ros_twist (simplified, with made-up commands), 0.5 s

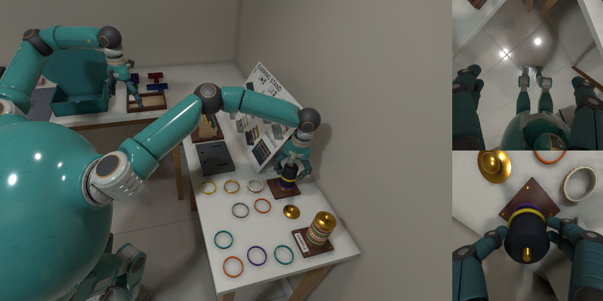R 484 -604 86, 0 0 -100, -1 100 0, 55, tips 0 -37 146, 12 34 147, -12 35 146. L 439 80 190, 0 0 -100, 0 -100 0, 126, tips 0 75 145, 12 -74 147, -12 -74 147. Base. Camera -178 -639 758, 67 29 -69, 45 -89 6

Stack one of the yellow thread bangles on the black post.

right_twist: {linear: {x: 0.000, y: 0.000, z: -0.064}, angular: {x: 0.00, y: 0.00, z: 0.00}}
right_gripper: {position: 0.057}
right_thumb: {thumb_x: 0.000, thumb_y: -0.006, thumb_z: 0.000}
right_index: {index_x: 0.000, index_y: 0.009, index_z: 0.001}
right_middle: {middle_x: 0.000, middle_y: 0.004, middle_z: 0.000}
left_twist: {linear: {x: 0.000, y: 0.000, z: 0.000}, angular: {x: 0.00, y: 0.00, z: 0.00}}
left_gripper: {position: 0.126}
left_thumb: {thumb_x: 0.000, thumb_y: 0.000, thumb_z: 0.000}
left_index: {index_x: 0.000, index_y: 0.000, index_z: 0.000}
left_middle: {middle_x: 0.000, middle_y: 0.000, middle_z: 0.000}
cmd_vel: {linear: {x: 0.000, y: 0.000}, angular: {z: 0.000}}
